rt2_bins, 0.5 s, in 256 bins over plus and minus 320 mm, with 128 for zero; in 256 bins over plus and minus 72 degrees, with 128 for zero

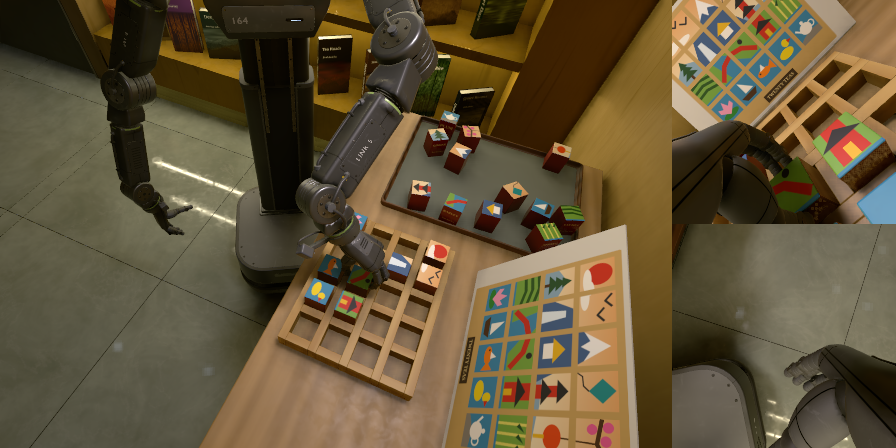R 179 -332 549, -40 68 -61, 43 -45 -78, 81, tips 13 -10 103, 18 89 104, 3 90 105, -11 90 102, -24 88 86. L 633 146 918, -1 1 -100, -51 -86 0, 41, tips 13 -11 104, 20 -65 105, 5 -64 106, -8 -36 47, -18 -35 43. Base. Camera 992 21 1608, -58 10 -81, 12 99 4

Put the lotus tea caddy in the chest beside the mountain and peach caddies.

0 128 128 128 128 128 128 0 128 128 128 128 128 128 128 128 128 128 128 128 128 128 128 128 130 141 128 128 128 92 128 130 128 128 125 128 128 125 128 128 128 129 128 129 129 128 128 128
